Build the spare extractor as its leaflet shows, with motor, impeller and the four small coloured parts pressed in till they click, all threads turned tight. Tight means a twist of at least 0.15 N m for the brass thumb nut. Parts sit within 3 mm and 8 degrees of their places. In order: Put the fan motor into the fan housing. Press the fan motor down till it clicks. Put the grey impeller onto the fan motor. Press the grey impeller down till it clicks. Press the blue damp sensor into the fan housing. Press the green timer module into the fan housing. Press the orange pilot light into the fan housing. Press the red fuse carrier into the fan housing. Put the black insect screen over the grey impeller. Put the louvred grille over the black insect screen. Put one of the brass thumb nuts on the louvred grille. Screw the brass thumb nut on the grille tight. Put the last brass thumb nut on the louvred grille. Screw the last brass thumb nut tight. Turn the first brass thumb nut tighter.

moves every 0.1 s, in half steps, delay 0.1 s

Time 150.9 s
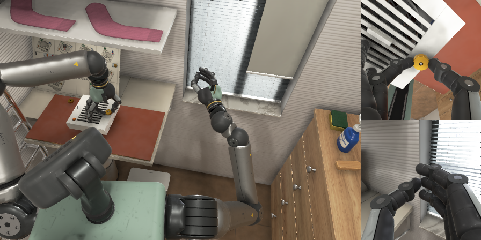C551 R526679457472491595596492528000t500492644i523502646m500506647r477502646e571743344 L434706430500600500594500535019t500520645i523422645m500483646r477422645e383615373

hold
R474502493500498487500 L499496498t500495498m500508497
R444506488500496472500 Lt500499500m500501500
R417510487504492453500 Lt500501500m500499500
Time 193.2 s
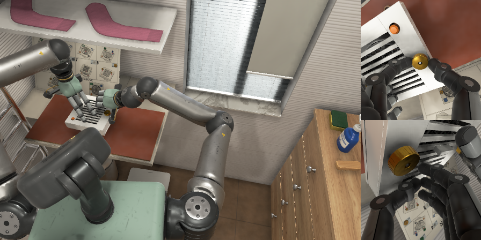C551 R428705444437561548423443471000t500492644i523505647m500506647r477501646e541686400 L401705438500600499431500572023t500519645i523398629m500479647r477401632e363624374

L500500497500502500500t500488495i500504504m500525490r500500499
L500500497500508500500t500480490i500506505m500537481r500503502
L502500499503532500500t500478489i500506505m500537480r500506504
L500498500501558502500t500477489i500506505m500537480r500505504e512488493
L500498500500570500500i500506505r500503502
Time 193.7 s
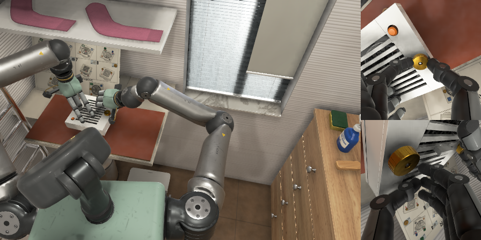C551 R428705444437561548423443471000t500492644i523505647m500506648r477501646e541686400 L401706438500600500439500580018t500518644i523403634m500482646r477407637e362624374

L502498499500572500500t500477489i500507505r500501501
L502498499500574500500
L502498499500574500500r500502501e516484495
L502498499500572500500i500504503r500501501
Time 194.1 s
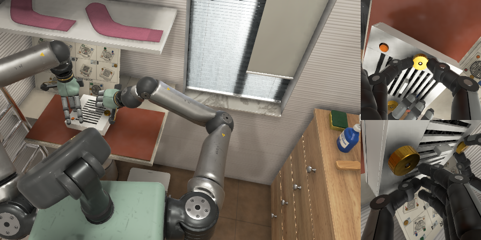C551 R428705444437561548423443471000t500492644i523505647m500506648r477501646e541686400 L401706438500600500490500599018t500518644i523410639m500482646r477410639e365621372

L502498499501574502500i500505503r500501501e504500502
L502498499500574500500i500504502r500502501
L502498499500572500500i500501500r500501500e501504504
L502498499500574500500i500501500
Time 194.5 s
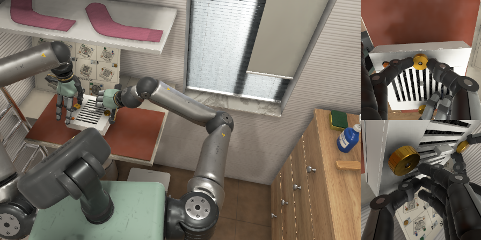C551 R428705444437561548423443471000t500492644i523505647m500506648r477501646e541686400 L401706438500600499544501590018t500518644i523415642m500482646r477412640e366620371

L502498499500574500500i500503502
L502498499500572500500e500502503
L502498499502574499500i500504502e495508507
L502498499500574500500i500501500
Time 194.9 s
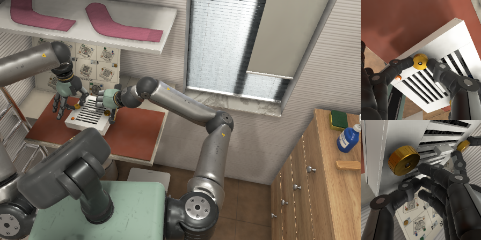C551 R428705444437561548423443471000t500492644i523505647m500506648r477501646e541686400 L401706438500600500585501553018t500518644i523417643m500482646r477417644e366619371

L502498499500574500500e504500502
L502498499500572500500i500501500e497506505
L500498497500574500500i500503501
L500498497500574500500e503500500
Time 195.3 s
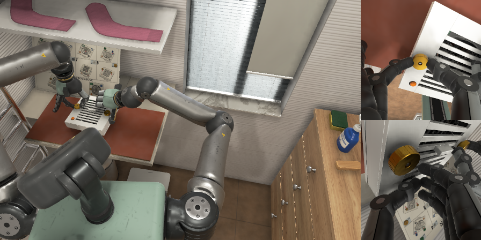C551 R428705444437561548423443471000t500492644i523505647m500506648r477501646e541686400 L401706438500600500600500500018t500518644i523419644m500482646r477417644e366620371

L502498499500574500500e500504503
L502498499500574500500
L500498497500568500500
L502498499500542500500
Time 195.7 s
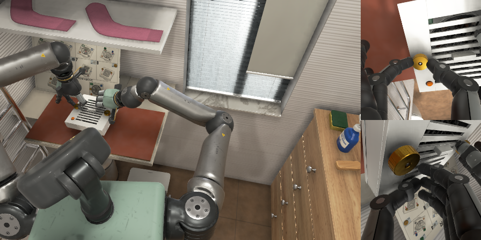C551 R428705444437561548423443471000t500492644i523505647m500506648r477501646e541686400 L401706438500600500585500447018t500518644i523421645m500482646r477417644e366619371

L502498499500514500500
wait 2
Lt500488495m500520492r500497498
Lt500499500m500501500r500499500
L502498499500498500500t500501500m500499500
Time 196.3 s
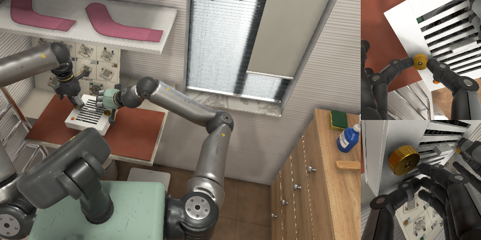C551 R428705444437561548423443471000t500492644i523505647m500506648r477501646e541686400 L401706438500600500573500432018t500518644i523421645m500482646r477417644e367618370

hold
Lt500501499m500500499
L500500497500492500500t500501500i500498499
L500500497500456500500t500505500i500494497m500497500r500496497
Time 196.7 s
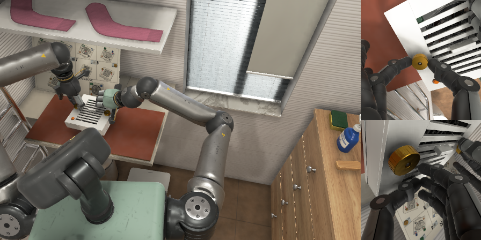C551 R428705444437561548423443471000t500492644i523505647m500506648r477501646e541686400 L401706438500600500574500433023t500520645i523421645m500479647r477416643e367618370

L500500500500418500500t500506500i500487493m500496500r500489493
L500500500502402499500i500486492m500496500r500486490
L500498500502400499500t500503500i500487491m500498500r500486490
L499498498500398500500i500488491
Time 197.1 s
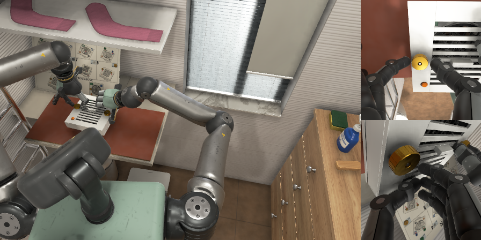C551 R428705444437561548423443471000t500492644i523505647m500506648r477501646e541686400 L402706438500600500597500477031t500524645i523411639m500476647r477408638e365621372

L500500500499398498500i500491493m500501500r500494495e499510511
L502500499500398500500e505500503
L502498499500400500500i500497498r500498498
L500498500500400500500e504500502
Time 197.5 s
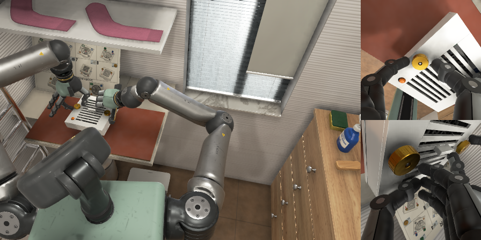C551 R428705444437561548423443471000t500492644i523505647m500506648r477501646e541686400 L401706438500600500585500552032t500525645i523399630m500476647r477399630e363623373

L497500500500398500500i500499499r500499499
L499498498500398500500e504500502
L499500498500398500500e504498499
L499498498500398500500e503500503
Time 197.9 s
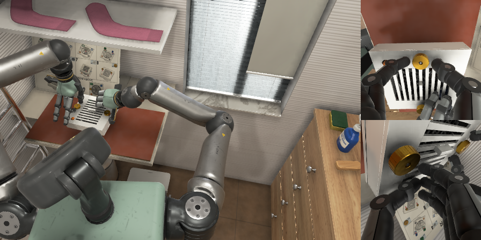C551 R428705444437561548423443471000t500492644i523505647m500506648r477501646e541686400 L401706438500600500525500597032t500525645i523398629m500476647r477398629e363624373

L500500500500398500500e503500503
L499500498500398500500e503502503
L500498497500406500500e504498499
L500498497502442499500
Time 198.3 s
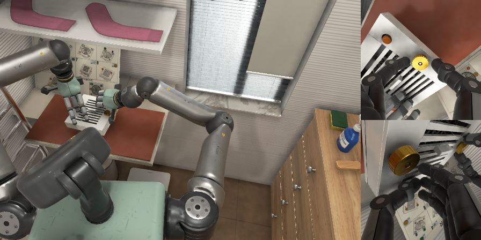C551 R428705444437561548423443471000t500492644i523505647m500506648r477501646e541686400 L401706438500600500450500587032t500525645i523397629m500476647r477397629e363624373

hold
L499500498500498500500
L500500500
Lt500499500m500502500
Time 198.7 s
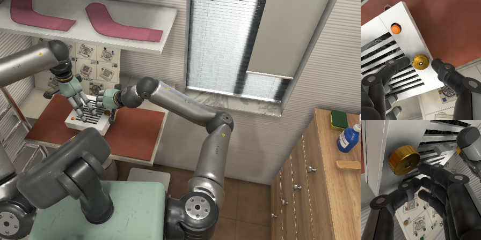C551 R428705444437561548423443471000t500492644i523505647m500506648r477501646e541686400 L401706438500600500429500571032t500525645i523397629m500476647r477397629e363623373

Lt500496500m500505500
hold
L499500498500502500500t500496500m500505500
Lt500496500m500505500
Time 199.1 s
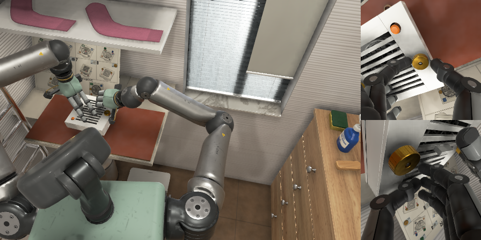C551 R428705444437561548423443471000t500492644i523505647m500506648r477501646e541686400 L401706438500600500430500571025t500522644i523397629m500480647r477397629e363623373

Lt500496501m500501500
L500498500t500496501m500500499
L500498500500502500500t500497499i500501501m500508497r500501501
Lt500488495i500505504m500524491r500504503
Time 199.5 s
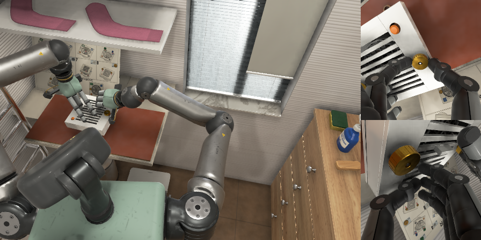C551 R428705444437561548423443471000t500492644i523505647m500506648r477501646e541686400 L401706438500600500430500572022t500519645i523397629m500480647r477397629e363623373

Lt500480490i500506505m500536482r500506505
L499500498500506500500t500477489i500506505m500537480r500506505
L500498500500532500500t500477489i500506505m500537480r500506505
L500498500501560502500t500477489i500506505r500506505e515488496
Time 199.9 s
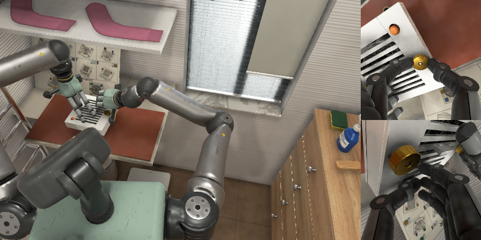C551 R428705444437561548423443471000t500492644i523506647m500506648r477501646e541686400 L401706438500600500435500576018t500518644i523403634m500483646r477403634e363623373

L502498499501572502500i500507505r500507505
L502498499500574500500i500507504r500507505
L502498499500574500500i500506504
L502498499500574500500i500507504r500504503e507498502
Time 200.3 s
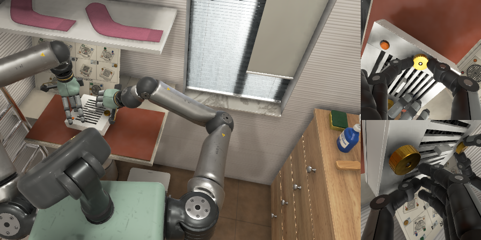C551 R428705444437561548423443471000t500492644i523505647m500506648r477501646e541686400 L401706438500600500483500598018t500518644i523411640m500483646r477410640e365621372

L502498499500572500500i500507504r500502501
L502498499500574500500i500504502
L502498499501572502500i500503502r500499499e501502504
L502498499500572500500i500503501
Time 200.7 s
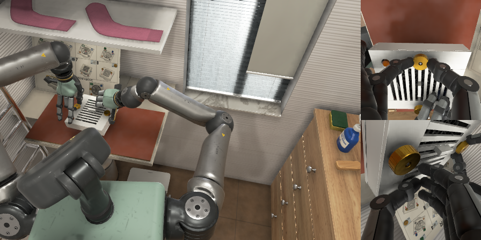C551 R428705444437561548423443471000t500492644i523505647m500506648r477501646e541686400 L401706438500600500537500593018t500518644i523418643m500483646r477416643e367619371

L502498499500574500500e498504504
R500512497 L503498497500574500500
L503498497500574500500i500502501
R500510497 L503498497500572500500e500504503
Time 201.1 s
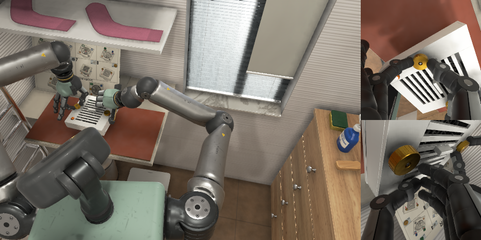C551 R428705444437561548423443471000t500492644i523505647m500506648r477501646e541686400 L401706438500600499581501559018t500518644i523421644m500483646r477416643e366620371

L503498497500572500500
L502498499500572500500
L502498496500574500500e498504501
L502498496500574500500
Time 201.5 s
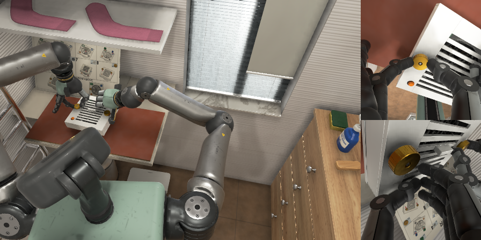C551 R428705444437561548423443471000t500492644i523505647m500506648r477501646e541686400 L401706438499600500600501507018t500518644i523422645m500482646r477416643e367619371

R499510498 L502498499500574500500e501500502
L503498497500574500500
L500498497500572500500e503500500
L500498497500568500500
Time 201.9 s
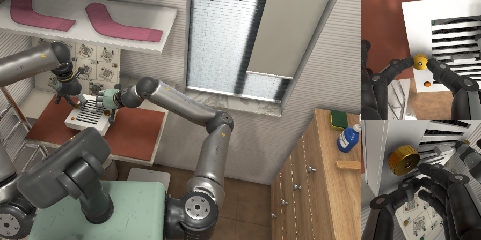C551 R428705444437561548423443471000t500492644i523505647m500506648r477501646e541686400 L401706438499600500588501453018t500518644i523422645m500482646r477416643e367619370

L500498497499544498500e498504504
hold
hold
hold
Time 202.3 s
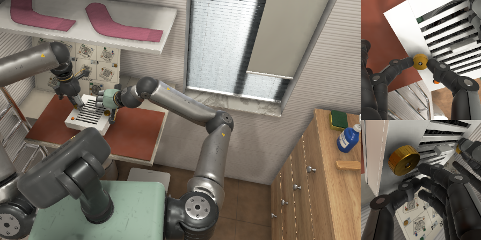C551 R428705444437561548423443471000t500492644i523505647m500506648r477501646e541686400 L401706437500600500574500432018t500518644i523422645m500482646r477416643e366619370

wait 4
Lt500480491m500532484
L500498497500500500500t500491497m500514495r500498499
Lt500501500m500500501r500499500
Lm500499500
L500500500500498500500t500501500
L500500500500490500500t500501500m500500499r500501500
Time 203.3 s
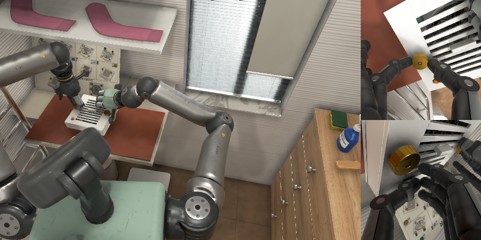C551 R428705444437561548423443471000t500492644i523506647m500506648r477501646e541686400 L401706437500600500574500433022t500519645i523422645m500480647r477415643e366619370

L500500500500456500500t500502500i500496498m500499500r500497498
L500498500500418500500t500506500i500491495m500496500r500493496
L500498500500400500500i500486492m500495500r500488492
R499512498 L502500499500404500500t500504500i500486492m500497500r500489492
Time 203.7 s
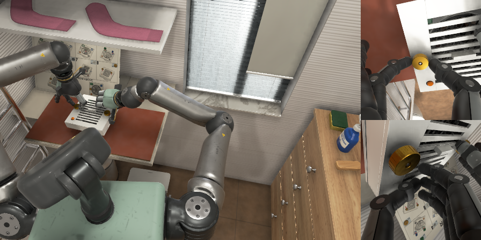C551 R428705444437561548423443471000t500492644i523506647m500506648r477501646e541686400 L401706438500600500592500460025t500522645i523419644m500479647r477413641e365621372

L502500499500440500500i500487491r500492494
R499510498 L500500497500478500500i500489492r500492494
L499498498i500495496r500494495
hold
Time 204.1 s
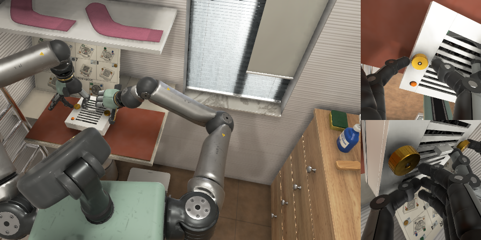C551 R428705444437561548423443471000t500492644i523505647m500506648r477501646e541686400 L401706438500600500600500506032t500525645i523404635m500476647r477401633e363624373

Li500496496
Li500497497
Lt500497500i500497497m500504500r500499499
L500500500500502500500t500495500m500506500
hold
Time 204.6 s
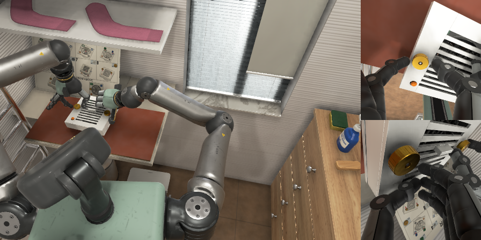C551 R428705444437561548423443471000t500492644i523505647m500506648r477501646e541686400 L401706438500600500600500506031t500525645i523401632m500476647r477398630e363623373

Lt500495500m500506500
L502498499500502500500t500495500m500501499
hold
Lt500491496i500498498m500517493r500500499
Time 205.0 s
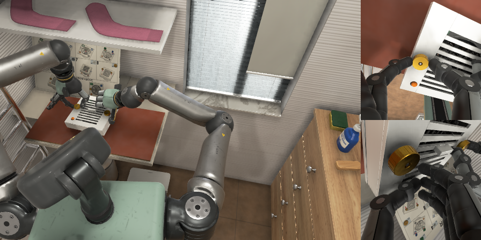C551 R428705444437561548423443471000t500492644i523505647m500506648r477501646e541686400 L401706438500600500600500504022t500520645i523401632m500480647r477399630e363623373

Lt500481491i500501501m500533484r500503502
L499498498500502500500t500474486i500504503m500544474r500506505
Li500506504m500542475r500506505
L502498499502504499500t500474486i500506505r500505503
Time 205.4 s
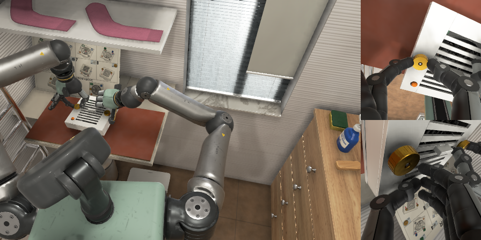C551 R428705444437561548423443471000t500492644i523505647m500506648r477501646e541686400 L401706438500600500600500503018t500518644i523403634m500483646r477404635e363623373

L502498499502510499500i500507505r500504503
L502498499500514500500t500474487i500507504
L502498499500514500500i500506504r500505503
L502498499500514500500i500505503r500502501
